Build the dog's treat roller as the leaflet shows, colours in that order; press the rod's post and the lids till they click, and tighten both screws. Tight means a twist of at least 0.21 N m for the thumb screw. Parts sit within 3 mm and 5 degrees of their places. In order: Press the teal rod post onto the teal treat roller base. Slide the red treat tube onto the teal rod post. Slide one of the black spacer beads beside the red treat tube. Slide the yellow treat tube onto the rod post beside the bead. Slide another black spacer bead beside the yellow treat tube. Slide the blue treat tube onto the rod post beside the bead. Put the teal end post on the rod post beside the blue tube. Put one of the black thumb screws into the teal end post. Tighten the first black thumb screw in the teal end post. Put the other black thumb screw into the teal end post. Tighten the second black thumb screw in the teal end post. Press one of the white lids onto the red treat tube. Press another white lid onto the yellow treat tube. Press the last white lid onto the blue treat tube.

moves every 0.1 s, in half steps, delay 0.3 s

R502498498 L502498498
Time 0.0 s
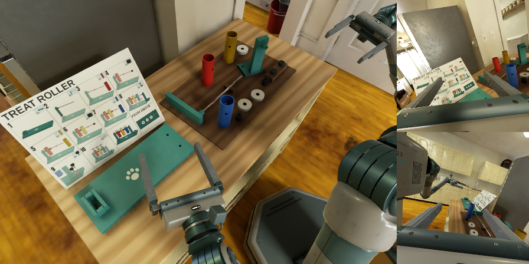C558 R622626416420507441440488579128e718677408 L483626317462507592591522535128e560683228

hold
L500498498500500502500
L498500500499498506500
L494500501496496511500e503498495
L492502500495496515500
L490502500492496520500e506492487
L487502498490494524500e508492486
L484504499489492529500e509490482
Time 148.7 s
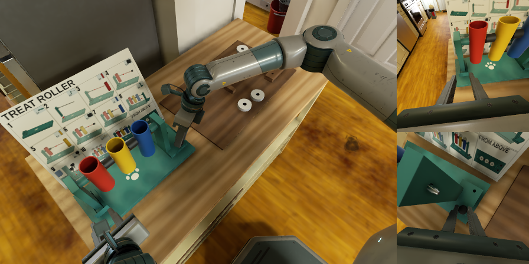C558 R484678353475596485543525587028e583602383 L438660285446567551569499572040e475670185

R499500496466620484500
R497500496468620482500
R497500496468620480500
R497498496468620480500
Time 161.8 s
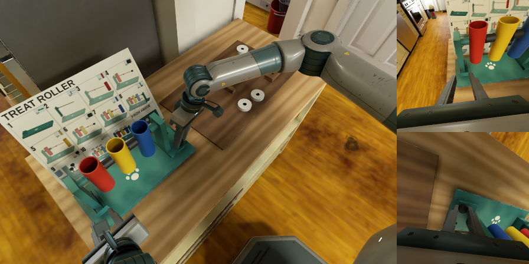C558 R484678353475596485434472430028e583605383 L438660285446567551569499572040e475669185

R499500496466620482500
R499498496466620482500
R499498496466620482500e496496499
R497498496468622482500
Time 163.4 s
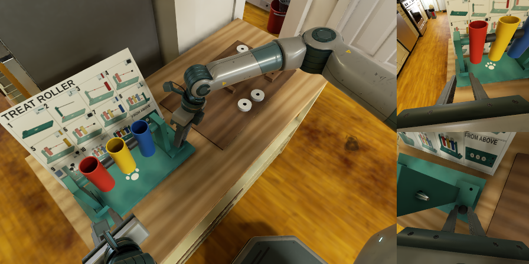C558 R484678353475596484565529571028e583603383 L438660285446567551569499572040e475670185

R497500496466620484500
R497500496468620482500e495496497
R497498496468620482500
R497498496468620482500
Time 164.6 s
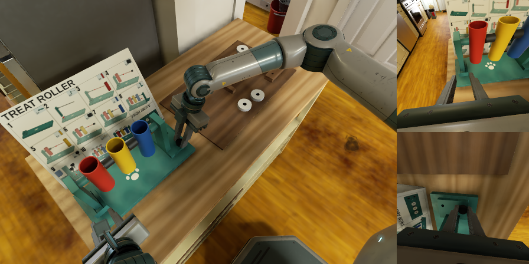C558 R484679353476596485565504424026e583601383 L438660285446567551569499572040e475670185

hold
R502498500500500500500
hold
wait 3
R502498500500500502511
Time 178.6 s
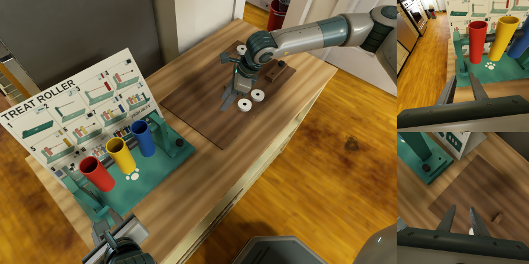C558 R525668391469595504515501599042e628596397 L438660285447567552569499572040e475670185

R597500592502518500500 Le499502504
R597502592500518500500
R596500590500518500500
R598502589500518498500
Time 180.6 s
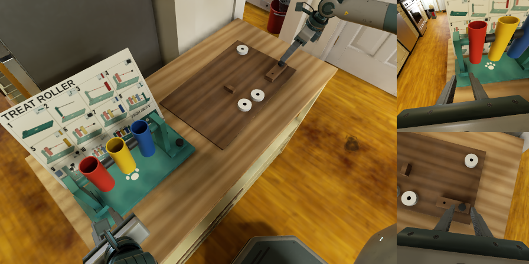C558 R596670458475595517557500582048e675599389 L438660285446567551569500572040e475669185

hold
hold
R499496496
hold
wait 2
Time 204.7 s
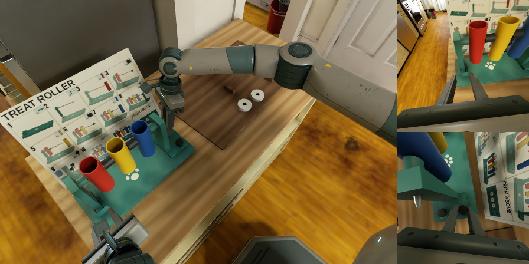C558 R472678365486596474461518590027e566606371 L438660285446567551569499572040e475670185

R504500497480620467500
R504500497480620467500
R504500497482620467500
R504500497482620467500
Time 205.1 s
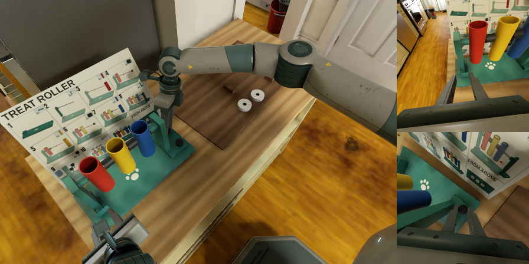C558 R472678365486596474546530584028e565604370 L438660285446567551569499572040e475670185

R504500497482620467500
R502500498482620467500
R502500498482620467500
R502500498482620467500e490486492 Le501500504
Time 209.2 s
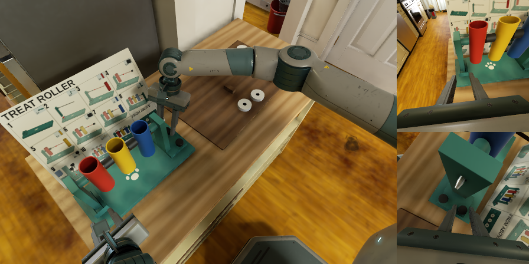C558 R471678365485595474404492527038e566609371 L438660285447567552569499572040e475670185

R504498499518380533500
R504498499516386532500
R502496500512420522500
R502498500506466509486
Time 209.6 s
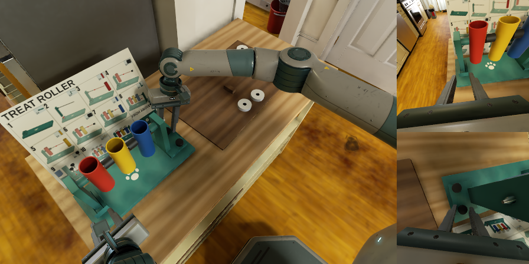C558 R472678365485595474415474454038e567610371 L438660285447567552569499572040e475670185

R504498499496530491500
R504498497488580478500
R504498499484610470500e495490497
R504498499482618469500
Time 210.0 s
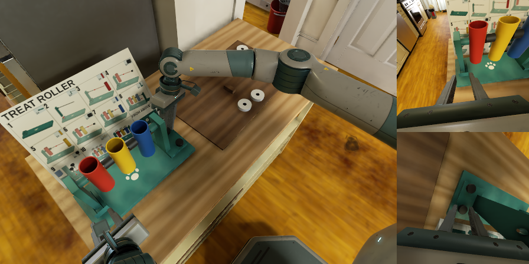C558 R472678365485595474454470417028e566611371 L438660285446567551569499572040e475670185

R504498499482620467500
R504496499482620467500
R502496500482620467500
R502498500482620467500
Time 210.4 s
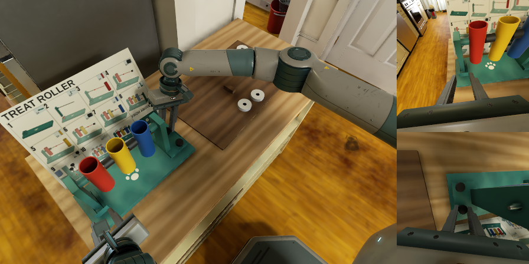C558 R472679365485595474413475458028e567609371 L438660285446567551569499572040e475670185

R502498500482620467500
R502498500482620467500
R504498499482620467500
R504498499482620467500
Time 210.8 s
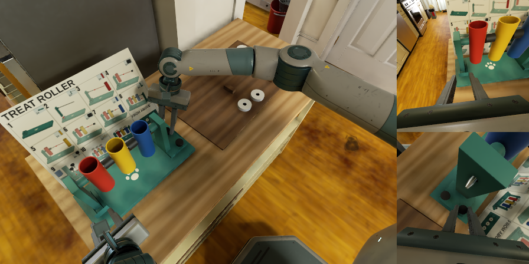C558 R472678365486596474405494531027e566608371 L438660285446567551569499572040e475670185

R504498499482622467500
R504498499482622467500
R504500499482620467500
R504500497480620467500e486490492
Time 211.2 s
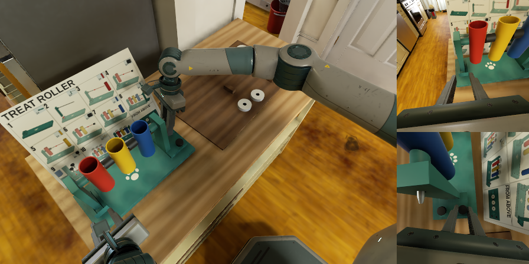C558 R472678365486596474461519590028e566607371 L438660285446567551569499572040e475670185

R504500497480620467500
R504500497480620467500
R504500497482620467500
R504500497482620467500
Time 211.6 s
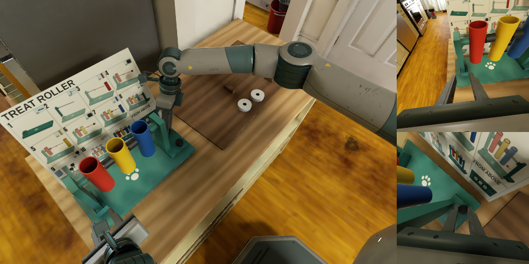C558 R472678365486596474528529592028e566605371 L438660285446567551569499572040e475670185

R504500497482620467500
R504500497482620467500
R502500498481620465500
R502500498481620465500
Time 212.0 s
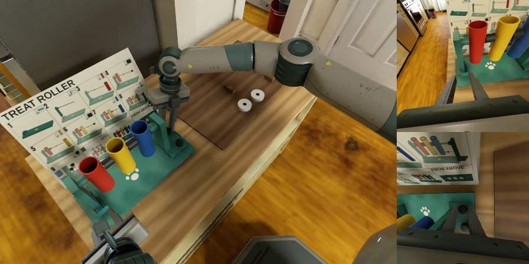C558 R472678365486595473587525543027e565603371 L438660285446567551569499572040e475670185

R502500498482620467500
R502498498482620467500
R502498498482620467500
R502498498484614468500
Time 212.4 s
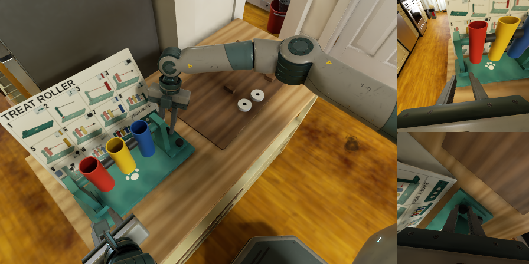C558 R472678365486595473592502461027e565601370 L438660285446567551569499572040e475670185

R502498498488580478500
hold
hold
R504498497498502498500
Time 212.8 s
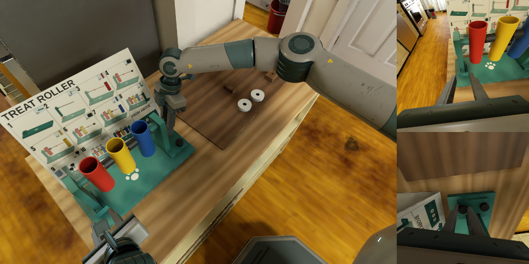C558 R472678365485595474542483411027e565598370 L438660285446567551569499572040e475670185

hold
hold
R504498497498500500510
hold
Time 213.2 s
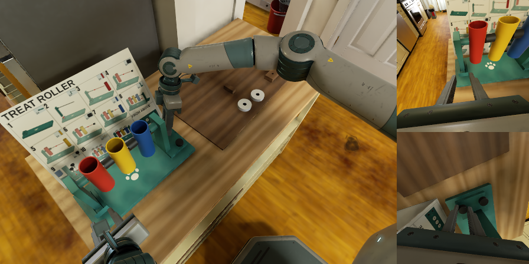C558 R472678365485595474532480408027e565598370 L438660285446567551569499572040e475670185

hold
hold
R504498501500492502500
R504498501507458513500
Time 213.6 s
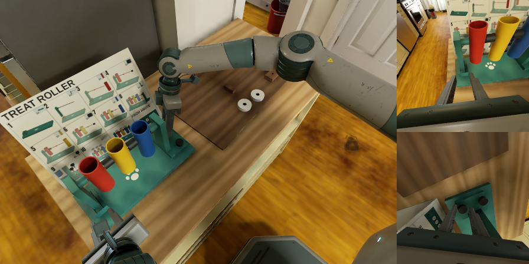C558 R471678364485595473532479408037e565598370 L438660285446567551569499572040e475670185

R504498499513418524500
R504498499516392530500
R504498499518382531500
R502498500518380533500
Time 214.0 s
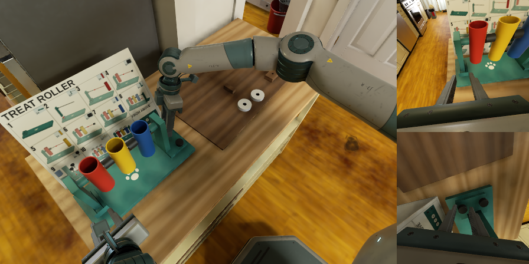C558 R472679364485595473546482413037e565599370 L438660285446567551569499572040e475670185

R504498499519380535500
R504498499519380535500
R504498501518380533500
R502498500518380533500
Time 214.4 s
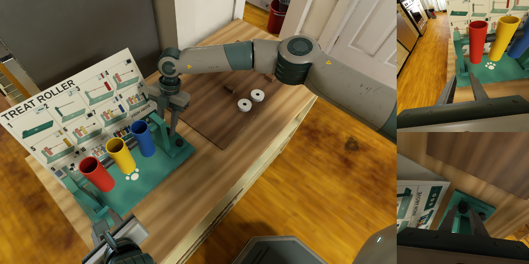C558 R471678364486595473594504465037e565601370 L438660285447567551569499572040e475670185

R502498500518380533500
R504498499517380534500
R504498499517380534500
R504498499518380533500
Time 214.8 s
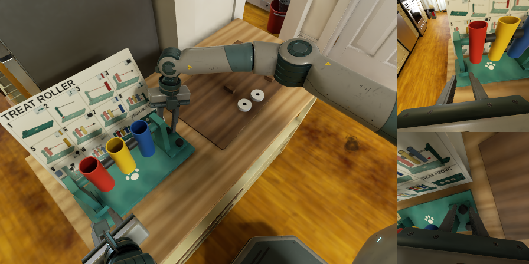C558 R472678364486595474584525547037e565604370 L438660285447567551569499572040e475670185

R504498499518380533500
R504498499518380533500
R504498499517380534500
R502498500517380534500
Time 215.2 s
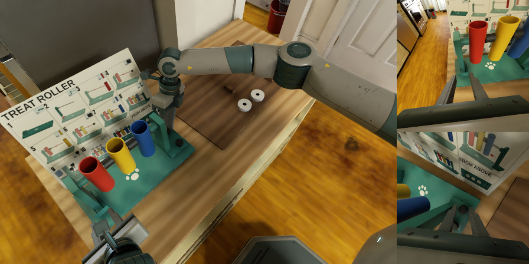C558 R472679365486596474533529590037e565605370 L438660285446567551569499572040e475670185

R502498500518380533500
R502498500518380533500
R504498499518380533500
R504498499517380534500e499504496
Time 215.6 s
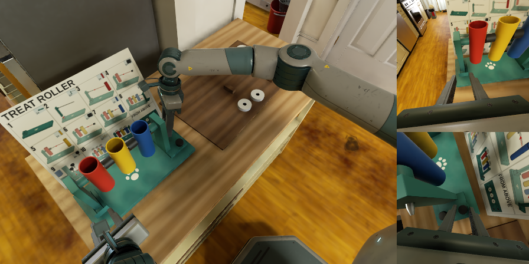C558 R472679365486596474457518589037e566607371 L438660285446567551569499572040e475670185

R504498499517380534500
R504496499518380533500
R504498499518380533500
R502498500518380533500
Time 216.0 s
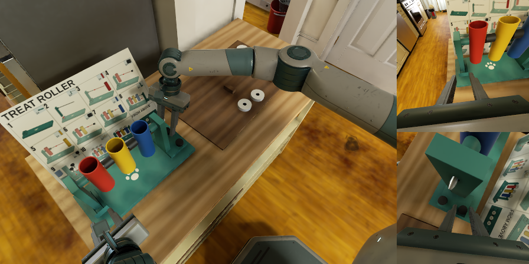C558 R472679364486596474407496536037e566608371 L438660285446567552569499572040e475670185

R504498499518378533500
R502498500518378533500
R504498499516386532500
R504498499510422522500
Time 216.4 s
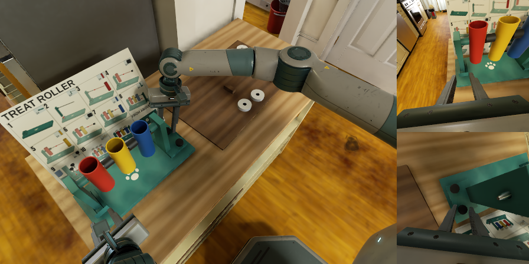C558 R472679365485595474410476462037e566609371 L438660285446567551569499572040e475670185

R504498499504468509487
R502496500497530493500
R502498500490578478500
R502496500484608470500
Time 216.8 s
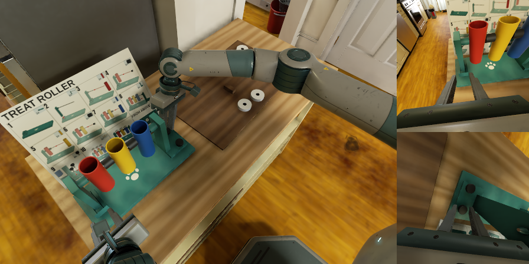C558 R472679364485595473453469417037e566610371 L438660285447567551569499572040e475670185

R502496500482618469500
R502496500482622467500
R502496500482622467500
R502496500482620467500
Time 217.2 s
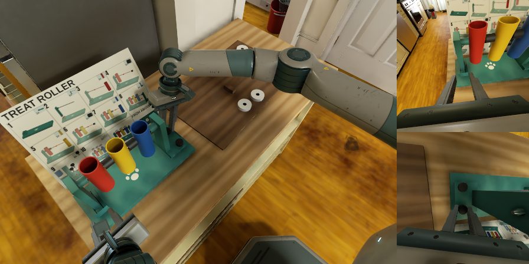C558 R472679365486595474418474449028e566610371 L438660285446567551569499572040e475670185

R502498500482620469500
R502498500482620469500
R502498500482620467500e493488493
R504498499482620467500
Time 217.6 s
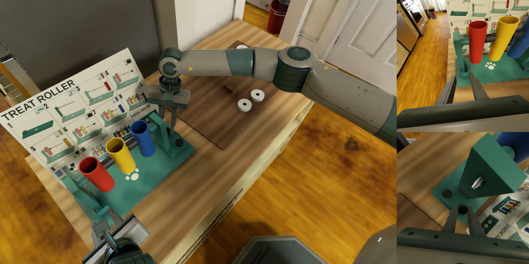C558 R472678365486595474405494531027e566609371 L438660285446567552569499572040e475670185

R504498499482622467500
R504498499482622467500
R504498499481620465500
R504500499481620465500
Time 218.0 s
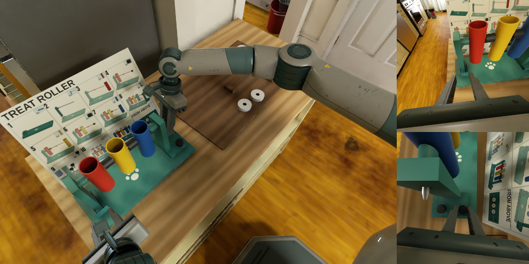C558 R472678365486595474444514582027e566607371 L438660285446567551569499572040e475670185

R504500497481620465500
R504500497482620467500
R504500497482620469500
R504500497482620469500
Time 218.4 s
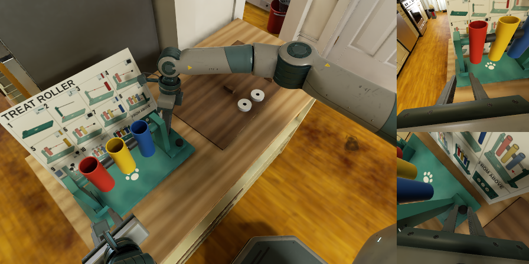C558 R471678365487596474519528594028e565605370 L438660285446567551569499572040e475670185

R504500497482620467500
R504500497482620467500
R504500497482620467500
R504500497482620467500
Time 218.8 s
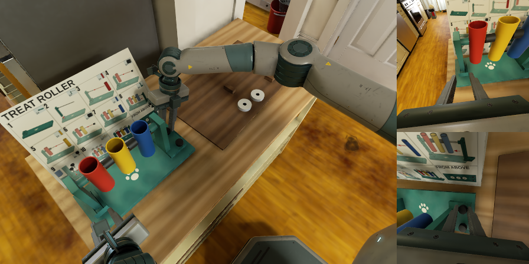C558 R472678365486595474582526552027e565604371 L438660285446567551569499572040e475670185

R504498497482620467500
R502500498482620467500
R502498498482620467500
R502498498482622467500
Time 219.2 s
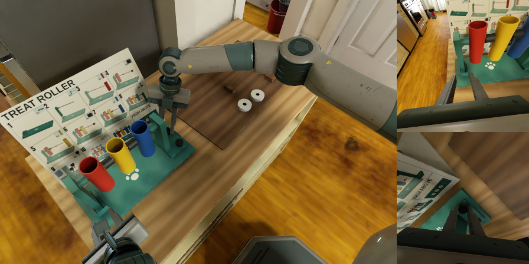C558 R472678365486595473597509479027e565602371 L438660285446567551569499572040e475670185

R502498498482614469500
R502498500488580478500
hold
hold
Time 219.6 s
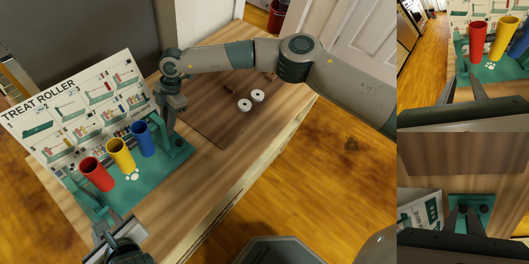C558 R472678365485595474557486419027e565600371 L438660285446567551569499572040e475670185

R504498499498502498500
hold
hold
R504498497498500500511
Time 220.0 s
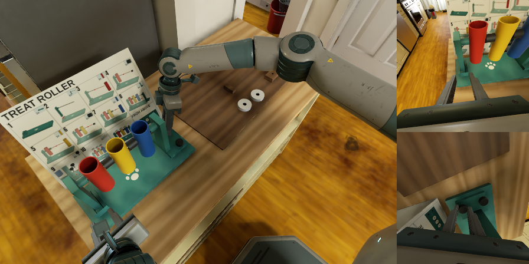C558 R471678365485595474533480408027e565599371 L438660285446567551569499572040e475670185

R504500497
R504500499
hold
R504498501500494502500
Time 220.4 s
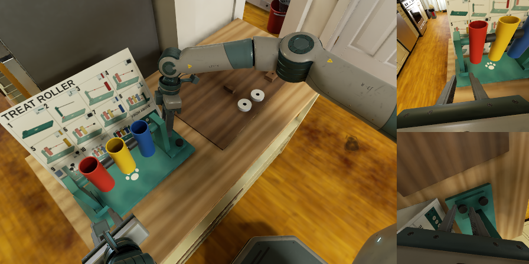C558 R471679364485595473533479408038e565599370 L438660285446567551569499572040e475670185

R504498499506460511500
R504498499512420522500
R504498499516392532500
R502498500518382533500
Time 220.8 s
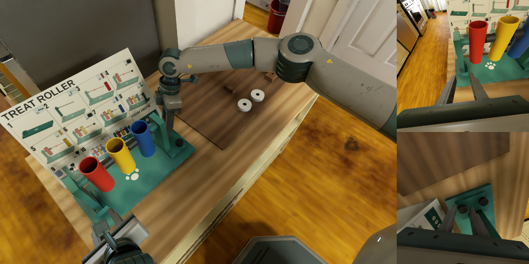C558 R472679364486595473540480410038e565600370 L438660285446567551569499572040e475670185

R504498499518380533500
R504498499518380533500
R504498499519380535500
R504498501519380535500
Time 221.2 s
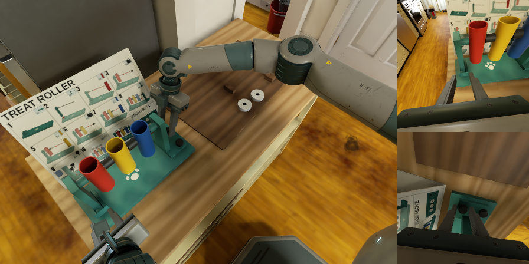C558 R472679365486595473586498448038e565601371 L438660285446567551569499572040e475670185

R504498499518380533500
R504498499518380533500e493508493
R502498500518380533500
R502498500517380534500
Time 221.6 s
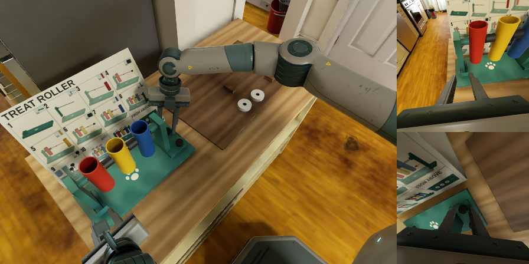C558 R472679365486595473596520521038e565603371 L438660285447567551569499572040e475670185

R504498499517380534500
R504498499518380533500
R504498499518380533500
R504498499518380533500
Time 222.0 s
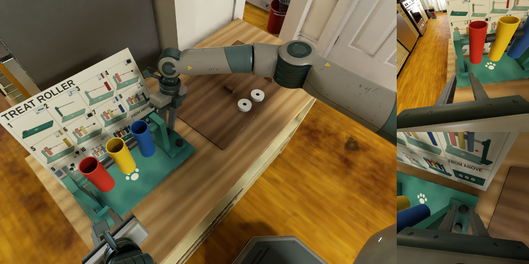C558 R472679364487595473542530586038e565605370 L438660285446567552569499572040e475669185

R502498500517380534500
R502498500517380534500
R502498500518380533500
R504498499518380533500
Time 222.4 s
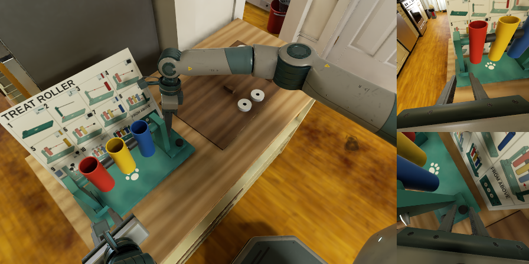C558 R472679364486596474475522594038e565606370 L438660285447567551569499572040e475669185

R504498499518380533500
R504498501517380534500
R504498499517380534500
R504498499518380533500
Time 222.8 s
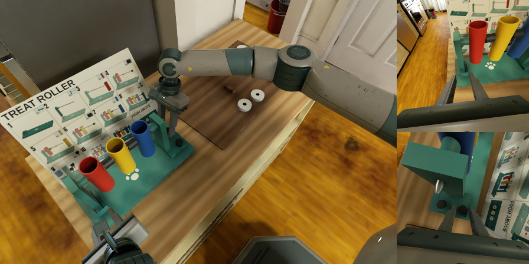C558 R471679364486596474415502553038e566608371 L438660285447567551569499572040e475669185

R504498499518380533500
R502498500518380533500
R504498499518380533500
R502498500516386532500
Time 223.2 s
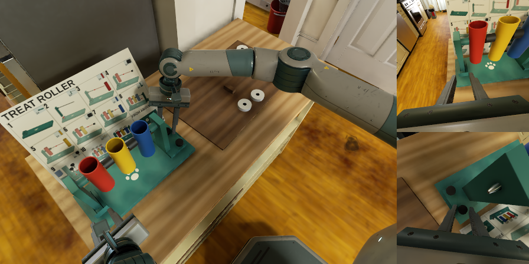C558 R472679365485595474407478471038e566610371 L438660285447567551569499572040e475669185

R504498499512420522500
R504498499504466509486
R504498499497530493500
R504498499488580478500
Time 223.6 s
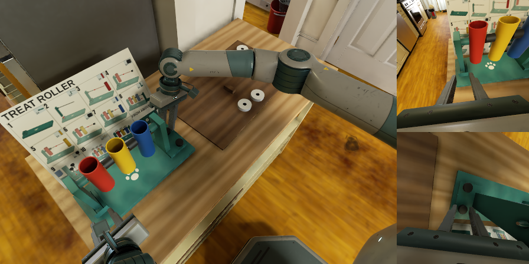C558 R471679365485595473451470418038e566611371 L438660285446567551569499572040e475669185

R504496499484610470500
R502496500482620467500
R502496500482622467500
R502498500482624467500e491492494
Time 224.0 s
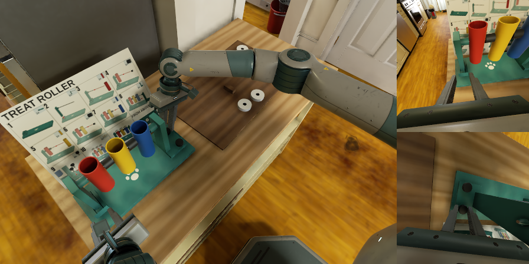C558 R472679365485595474430471435029e566611371 L438660285446567551569499572040e475669185

R502498500482624467500
R502498500482616471500
R502498500488582480500
hold
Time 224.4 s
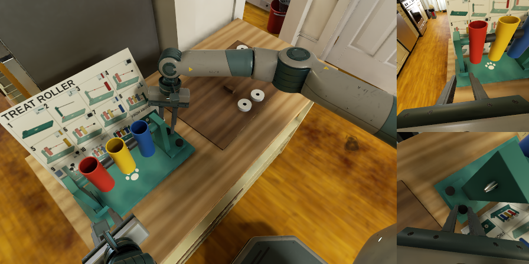C558 R472679365486596474401487504028e566609370 L438660285446567551569499572040e475669185

R502498500498514498500
R502498498498504500490
R502498500498502500490
R502498500500500500490
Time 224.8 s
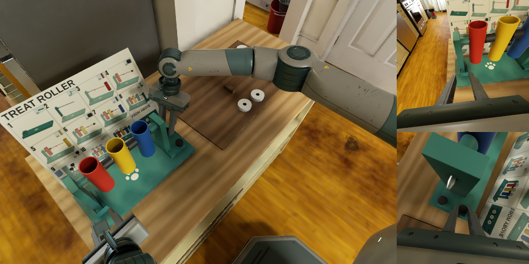C558 R472679365486596474412500547026e566608371 L438660285446567551569499572040e475670185

hold
R502498500500502500500
R502498500500510500500
R502498500500520502500
R502498500500528502500
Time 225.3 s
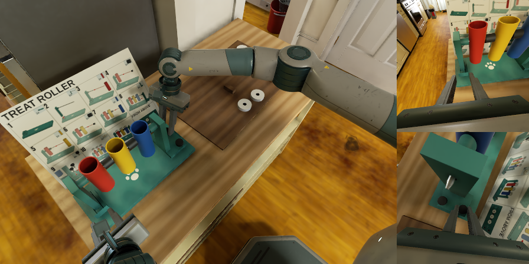C558 R472679365486596474412500548025e566608371 L438660285446567551569499572040e475670185

R502498500500530502500
R502498500500530502500
R502498500498532500500
R502498500498532500500
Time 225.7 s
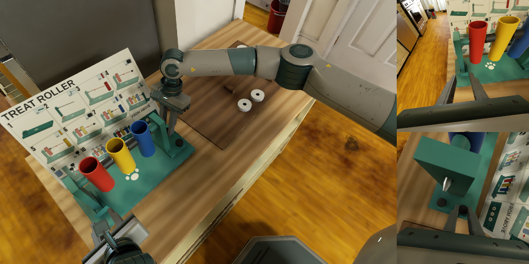C558 R472679365483596476418500557025e568608372 L438660285446567552569499572040e475670185

R502498498498532500500
R502498500500530500500
R502498500500530500500
R504498499500522500500
